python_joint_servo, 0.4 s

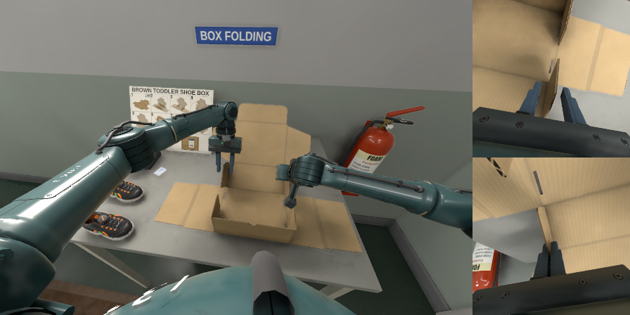R joints 71 36 -89 109 33 -76 80, 534 -113 94, 64 0 -77, 0 100 0, 2. L joints 78 13 -82 50 90 -103 37, 532 119 97, -35 -1 -94, -1 100 -1, 36. Torso joints 415. Base. Head 9 41. Camera 112 13 531, 74 11 -66, 15 -99 0
right.servo_j([1.233, 0.624, -1.546, 1.897, 0.578, -1.331, 1.394])
right.gripper.move(0.002)
left.servo_j([1.368, 0.230, -1.424, 0.867, 1.575, -1.799, 0.651])
left.gripper.move(0.036)
torso.move(0.415)
base.move(0.000, 0.000, 0.000)
head.move(0.151, 0.720)

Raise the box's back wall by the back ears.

right.servo_j([1.231, 0.625, -1.549, 1.901, 0.563, -1.330, 1.401])
right.gripper.move(0.000)
left.servo_j([1.368, 0.230, -1.424, 0.866, 1.575, -1.799, 0.651])
left.gripper.move(0.000)
